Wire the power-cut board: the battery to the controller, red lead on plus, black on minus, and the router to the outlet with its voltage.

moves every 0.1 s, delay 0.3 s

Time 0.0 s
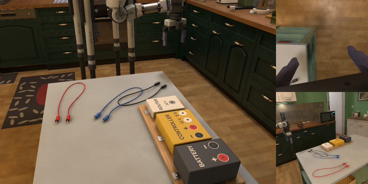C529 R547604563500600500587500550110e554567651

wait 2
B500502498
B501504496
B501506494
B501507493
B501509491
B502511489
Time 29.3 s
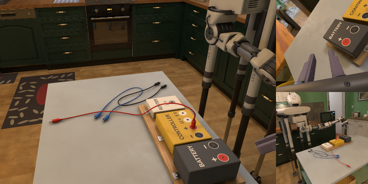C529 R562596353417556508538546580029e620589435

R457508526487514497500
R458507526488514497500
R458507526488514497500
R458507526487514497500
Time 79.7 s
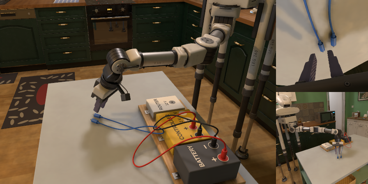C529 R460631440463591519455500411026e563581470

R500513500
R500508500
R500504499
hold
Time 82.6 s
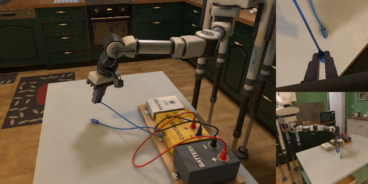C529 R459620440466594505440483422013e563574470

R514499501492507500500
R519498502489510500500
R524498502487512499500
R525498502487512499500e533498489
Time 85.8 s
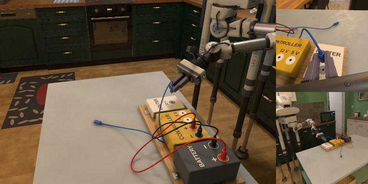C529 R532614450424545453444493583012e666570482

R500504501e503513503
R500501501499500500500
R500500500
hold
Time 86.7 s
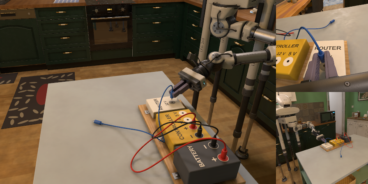C529 R532618450421541454450500587012e668581484

hold
R500500500
hold
R500501500
R501502500e502506502
R502504501e501510503
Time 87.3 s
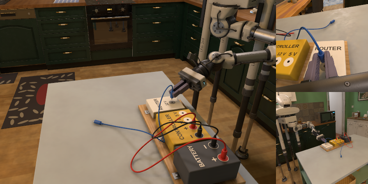C529 R532618450421541454450500587012e668581484

R502505501e503513504
R501505500e503515504
R500505500e501514503
R500505500e501513503
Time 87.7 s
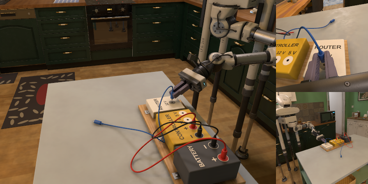C529 R532620450421541454450500587012e669584485

R500505500e501512503
R500504500e501512503
R500504500e500512503
R500506500501500499500e500512503
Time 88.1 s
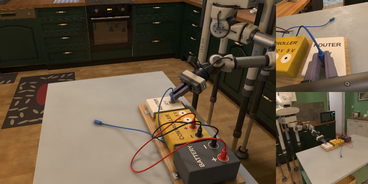C529 R533622450421540454450500587012e669590486

R500509500502500498500e499508501
R500512500502500497500e498507500
R500514500503500496500e497506499
R501514500503500496500e498503499
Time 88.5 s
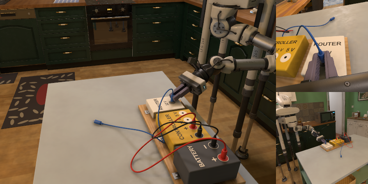C529 R532623450421540454450501587012e669595488

hold
R500509501502500497500
R500505500501500499500e500503501
R500502500e500509503
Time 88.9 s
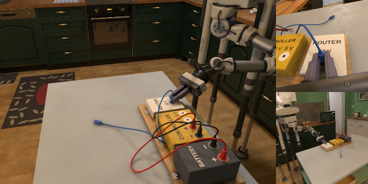C529 R532624450421541454450501587012e669598489

R500500500501500500500e500509503
R500499500e500508503
Re499503501
hold
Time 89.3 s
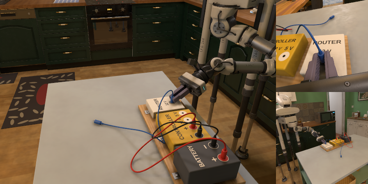C529 R532624450421541455450500587012e669602490

hold
R500499500499500500516
hold
hold
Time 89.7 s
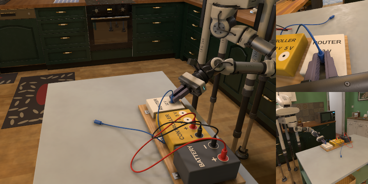C529 R532624450421542455450500587012e669602490

hold
hold
hold
R502499501
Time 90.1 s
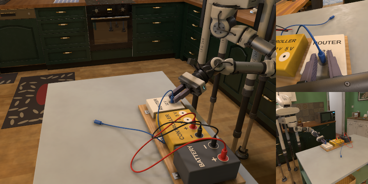C529 R532624450421541454450500587028e669602490

R504498503
R509493505501499500500
R514487508504497500500
R515479508507495501500e511481505
R512473506511492501500
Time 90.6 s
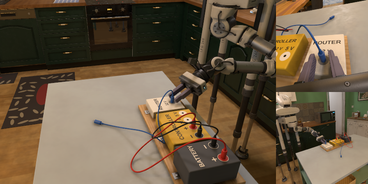C529 R534623451421541454450500587028e671601492

R509470503514489500500
R507468503515488500500
R505467502515488500500e491471485
R502467501515488501500e489467484
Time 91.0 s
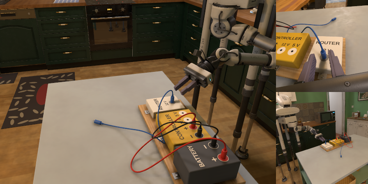C529 R540611454426548452440487579028e673593491

R497471499515488501500e486470482
R491477496515489501500e478476479
R483486493515489500497
R475495490515488500500
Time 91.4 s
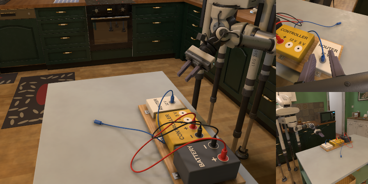C529 R541598454434558452428470562028e669580485

R470499488515488501500
R468501488515488501500
R468502488515488501500
R468502488515488500500
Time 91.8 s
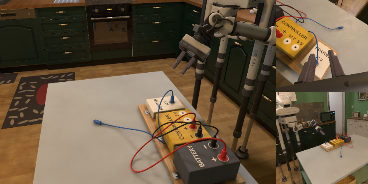C529 R533594451441567455420459543026e654573473

R468502488515488500500
R468501489515488501500
R468501489515488501500
R467501489515488501500
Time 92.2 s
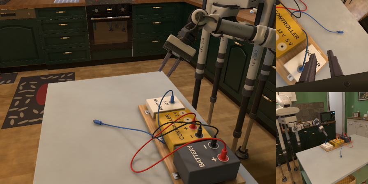C529 R519595446449577462414451517025e635570464

R467501489515488501500
R468501489515488501500
R468500489515488501500
R467500489515488501500
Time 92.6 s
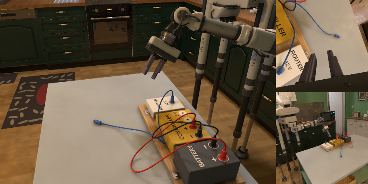C529 R504595441454584472414449490025e617569460

R467500489515488501500
R467500489515489501500
R468502490514489501500
R470505490514488500500
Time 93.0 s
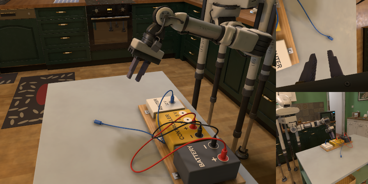C529 R490595436457589484419454464025e600569460

R473512492515488500500
R478521494515488501500
R483529495515487501500
R485531495515488501500
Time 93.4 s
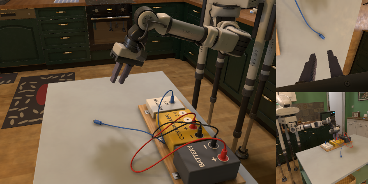C529 R477597432458591497427465441025e582569463

R484531496515488501500
R484532497515488501500
R486532497514489501500
R489532497512490500500
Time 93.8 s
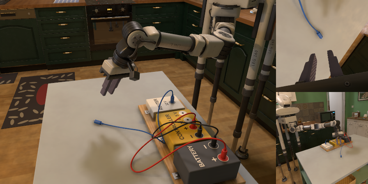C529 R469609430457590510440480422025e572576466

R493527499510492500500
R497518500506495501500
R500509499502497501500
R500503500501499500500
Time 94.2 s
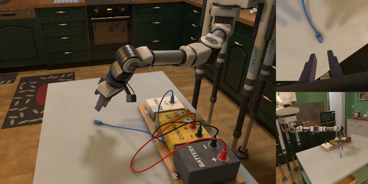C529 R464623429454586521454497411025e563581470

R500501500
R500500500
hold
R499502500
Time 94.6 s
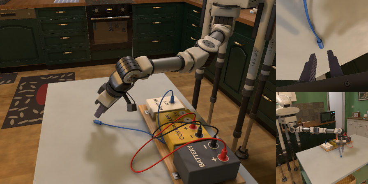C529 R464627429452585523457500410025e563583470

R497506501
R495512503500499500500
R494517503
R495519503
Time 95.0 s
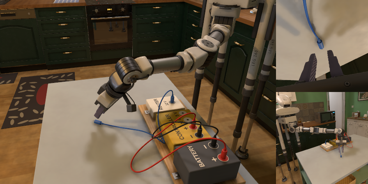C529 R463628429452585523457500410025e563583471

R497517502
R500512500
R500508499
R500505500
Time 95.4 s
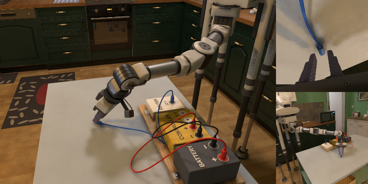C529 R461635430452585523458500409025e561586472

hold
hold
hold
R500500500499500500475
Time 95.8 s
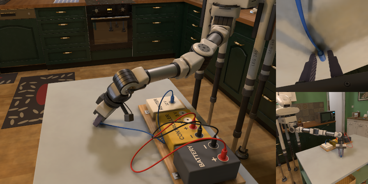C529 R461637430452585523458500409025e561588472

hold
hold
hold
hold
hold
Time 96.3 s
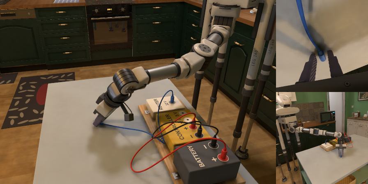C529 R461637430452585522458499409020e562588472

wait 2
R500498499
R500494499
R500489500
R500483500499501500500
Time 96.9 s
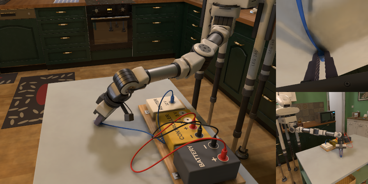C529 R461637430452585522458500409013e561588472

R500479500496504499500
R501477499492507499500
R501478499490509500500
R501478499490509500500
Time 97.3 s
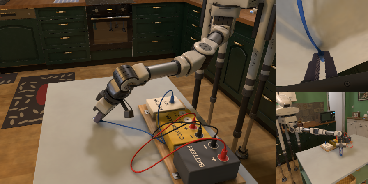C529 R461632430453585521456498410013e562584472

R500482500491508499500
R500487499493506499500
R500493499496503500500
R500497500
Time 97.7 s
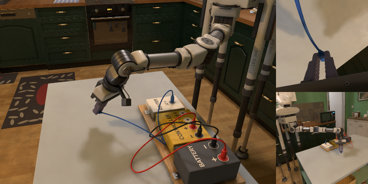C529 R461622430456588515445487417013e563579470

hold
hold
hold
R500496499499502500500
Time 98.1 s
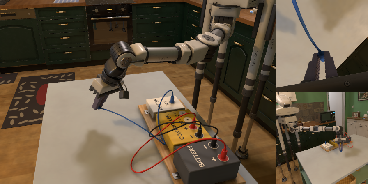C529 R461620429457589512442482420013e564578470

R500490499497504500500
R500479499492507500500
R501469499488510499500
R501462498487512499500
R501461498486512499500
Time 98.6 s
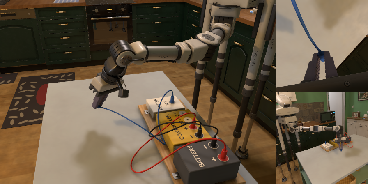C529 R461617429457590511439480423013e564575470

R507467498485512500500
R515475496485513500500
R526485494486513499500
R534494494486513499500
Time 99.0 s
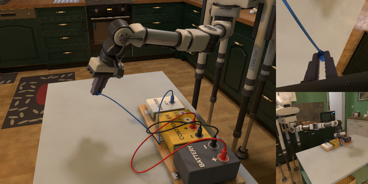C529 R463599428459591497425465444013e566566469

R539499494486513499500e549507484
R540500494486513499500
R540500494486513499500
R540499493486513499500
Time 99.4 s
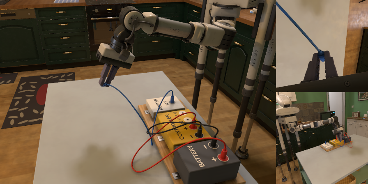C529 R474595426458590487417456465013e584566463

R540499493486513499500
R539500494486513499500
R539500494486513500500
R539499493486513499500
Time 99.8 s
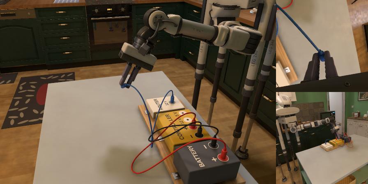C529 R494595423455586475412453495013e605568460

R539499494486513499500
R539499494486513499500
R539499494486512500500
R539498494486512499500
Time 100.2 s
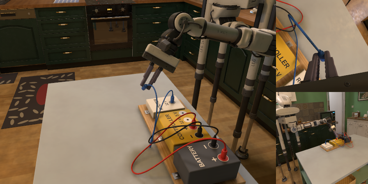C529 R510595420450580466413456522013e625570462

R539498494486513499500
R538499494486513499500
R537501495486513500500
R534504496486513499500
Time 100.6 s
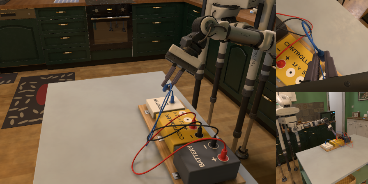C529 R525594418445573460418463544012e644575468

R524514496486513499500
R512524497486513499500
R504531499486513500500
R500533500486512500500
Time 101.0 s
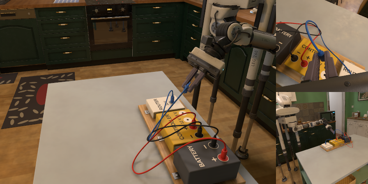C529 R541595416438565457429475566012e659583477

R499530501487511500500
R499525501489510499500
R500517500492507499500
R499510500496504500500
